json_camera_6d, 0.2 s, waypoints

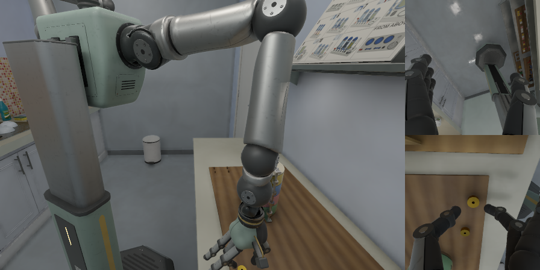R 112 338 492, -1 93 35, -99 5 -16, 39, tips 0 -29 145, 23 102 129, 0 27 147, -23 98 133. L -525 -429 1111, -2 94 35, 90 17 -40, 126, tips 0 76 145, 23 -74 147, 0 -74 147, -23 -74 147. Base. Camera 1367, 2 -94 -35
{"right": {"position": [0.112, 0.338, 0.492], "rotation": [0.163, 0.352, -0.922, -0.987, 0.046, -0.157], "gripper": 0.039, "thumb": [0.000, -0.029, 0.145], "index": [0.023, 0.102, 0.129], "middle": [0.000, 0.027, 0.147], "ring": [-0.023, 0.098, 0.133]}, "left": {"position": [-0.525, -0.429, 1.111], "rotation": [0.436, -0.303, 0.847, 0.899, 0.169, -0.403], "gripper": 0.126, "thumb": [0.000, 0.076, 0.145], "index": [0.023, -0.074, 0.147], "middle": [0.000, -0.074, 0.147], "ring": [-0.023, -0.074, 0.147]}, "base": [0.000, 0.000, 0.000]}

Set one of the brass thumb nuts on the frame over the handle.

{"right": {"position": [0.112, 0.339, 0.492], "rotation": [0.150, 0.352, -0.924, -0.989, 0.040, -0.145], "gripper": 0.039, "thumb": [0.000, -0.029, 0.144], "index": [0.023, 0.102, 0.129], "middle": [0.000, 0.027, 0.146], "ring": [-0.023, 0.102, 0.129]}, "left": {"position": [-0.525, -0.429, 1.111], "rotation": [0.436, -0.305, 0.847, 0.900, 0.168, -0.403], "gripper": 0.126, "thumb": [0.000, 0.076, 0.145], "index": [0.023, -0.074, 0.147], "middle": [0.000, -0.074, 0.147], "ring": [-0.023, -0.074, 0.147]}, "base": [0.000, 0.000, 0.000]}
